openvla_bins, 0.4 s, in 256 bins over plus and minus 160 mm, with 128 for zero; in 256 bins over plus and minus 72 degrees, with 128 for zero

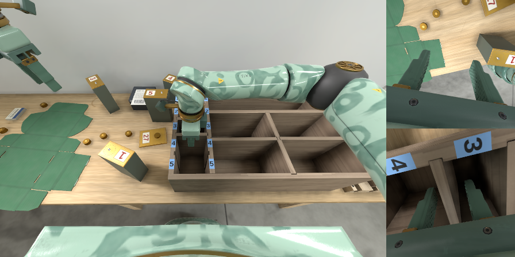R -7 31 477, -1 59 81, 0 -81 59, 41. L -377 -120 354, 1 58 82, 88 38 -28, 58. Base. Head 0 54. Camera 547, 0 -58 -81

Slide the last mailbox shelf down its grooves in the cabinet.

129 105 96 128 128 128 94 128 128 128 128 128 128 134 128 128 128 128 128
